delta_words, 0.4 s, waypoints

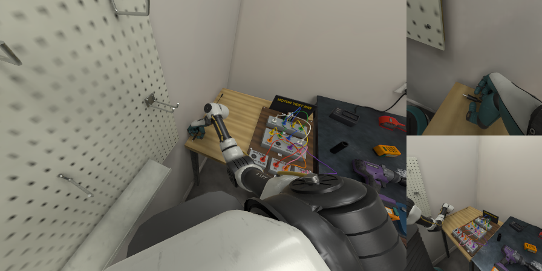R -48 655 465, -17 92 -35, -90 0 44, 10, tips 17 29 106, 18 64 107, 7 44 74, -10 40 66, -21 39 60. Base. Head -22 53. Camera 666, 0 81 59, 100 0 0

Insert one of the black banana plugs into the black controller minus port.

R left 1 down 16 away 1 open 1t500500500i500500500m500500500r500500500l500500499 B500500500
